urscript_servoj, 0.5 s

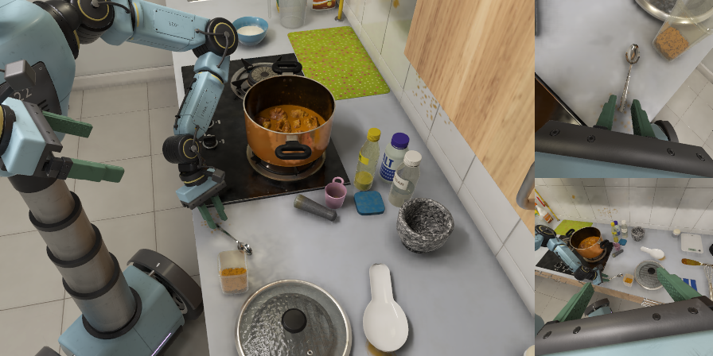R joints 80 36 -40 124 -90 85 14, 380 -49 522, 33 68 -65, 93 -36 9, 110. L joints 40 58 -93 122 8 -58 -102, 334 218 22, 50 -11 -86, -21 -98 0, 27. Torso joints 452. Camera 829 -299 976, -37 55 -75, 84 55 0
servoj([1.3941, 0.6261, -0.6997, 2.1640, -1.5736, 1.4813, 0.2424]) # right
rq_move(0) # right
servoj([0.6903, 1.0106, -1.6283, 2.1377, 0.1323, -1.0178, -1.7792]) # left
rq_move(193) # left
set_torso([0.452])

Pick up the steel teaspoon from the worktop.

servoj([1.3938, 0.6248, -0.7010, 2.1608, -1.5747, 1.4808, 0.2402]) # right
servoj([0.6714, 0.9798, -1.6316, 2.0719, 0.1102, -0.9814, -1.7701]) # left
